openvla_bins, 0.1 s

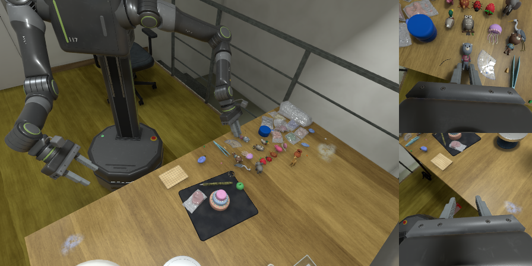R -358 136 721, 63 60 49, -12 70 -70, 48. L 182 1 1063, 36 86 36, -64 51 -57, 17. Camera 1510, 9 -69 -71

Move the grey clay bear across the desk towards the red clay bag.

128 128 128 128 128 128 111 128 126 126 128 128 128 31
